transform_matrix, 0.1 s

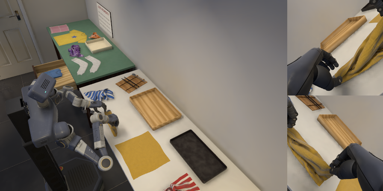R 438 -111 933, 13 4 -99, 94 32 14, 0, tips 14 38 126, 21 49 125, 3 47 126, -12 47 122, -28 49 109. L 424 96 892, 33 -6 -94, -93 16 -34, 26, tips 15 -26 124, 21 -67 125, 4 -68 125, -13 -68 122, -28 -70 109. Base. Camera 109 -1142 2159, 38 65 -66, 86 -50 0
right matrix: -0.319 0.939 0.130 0.438 0.948 0.316 0.044 -0.111 0.000 0.137 -0.991 0.933; gripper: 0.000; thumb: 0.014 0.038 0.126; index: 0.021 0.049 0.125; middle: 0.003 0.047 0.126; ring: -0.012 0.047 0.122; little: -0.028 0.049 0.109
left matrix: -0.174 -0.928 0.331 0.424 -0.985 0.164 -0.059 0.096 0.000 -0.336 -0.942 0.892; gripper: 0.026; thumb: 0.015 -0.026 0.124; index: 0.021 -0.067 0.125; middle: 0.004 -0.068 0.125; ring: -0.013 -0.068 0.122; little: -0.028 -0.070 0.109
base: 0.000 0.000 0.000

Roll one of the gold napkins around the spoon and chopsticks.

right matrix: -0.376 0.918 0.129 0.435 0.927 0.371 0.060 -0.112 0.007 0.142 -0.990 0.936; thumb: 0.017 0.062 0.117; index: 0.019 0.038 0.120; middle: 0.004 0.041 0.123; ring: -0.012 0.048 0.122
left matrix: -0.174 -0.902 0.396 0.420 -0.985 0.161 -0.066 0.076 -0.004 -0.402 -0.916 0.890; index: 0.021 -0.068 0.125; middle: 0.004 -0.067 0.125; little: -0.028 -0.069 0.109
